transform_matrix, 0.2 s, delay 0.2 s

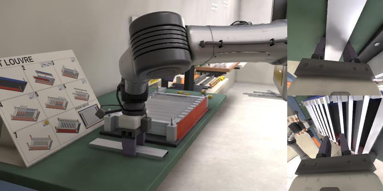R 484 -272 148, 8 70 -71, -8 -70 -71, 27. L 474 200 14, 0 0 -100, -10 -99 0, 49. Base. Camera 199 1008 365, 29 -93 -23, -95 -30 2
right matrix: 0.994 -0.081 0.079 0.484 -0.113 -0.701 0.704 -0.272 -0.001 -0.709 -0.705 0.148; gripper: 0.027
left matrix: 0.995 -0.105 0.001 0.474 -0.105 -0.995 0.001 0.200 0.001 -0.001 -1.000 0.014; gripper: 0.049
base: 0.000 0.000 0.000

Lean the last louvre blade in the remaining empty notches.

right matrix: 0.994 -0.081 0.080 0.484 -0.113 -0.701 0.704 -0.272 -0.001 -0.709 -0.705 0.148
left matrix: 0.995 -0.104 -0.008 0.472 -0.104 -0.992 -0.076 0.179 0.000 0.077 -0.997 0.076; gripper: 0.039
